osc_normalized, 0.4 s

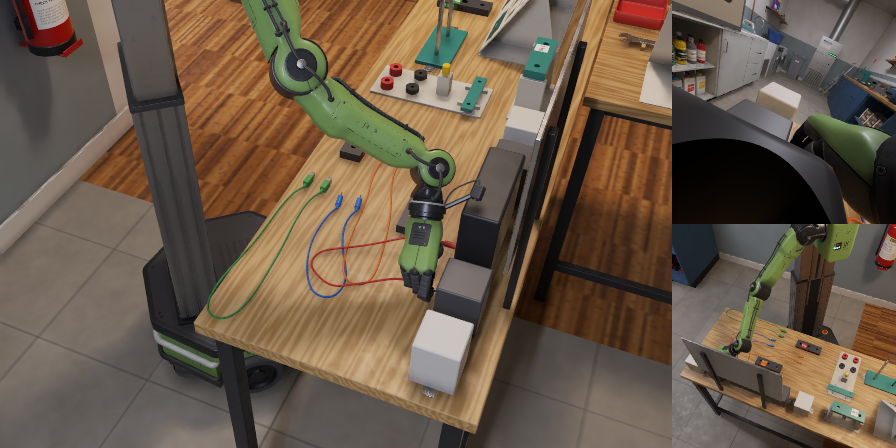R 274 -674 40, 8 -21 -98, -65 -75 11, 0, tips 10 37 105, 19 56 107, 7 45 63, -10 43 56. Base. Camera -129 -1412 1042, 21 67 -71, 95 -30 0

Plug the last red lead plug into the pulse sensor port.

[0.005, 0.032, 0.004, 0.003, 0.016, -0.004, 0.99, -0.009, 0.010, -0.009, 0.002, -0.014, -0.005, 0.000, 0.000, 0.000, 0.000, 0.000, 0.000, 0.001, 0.000, 0.002]
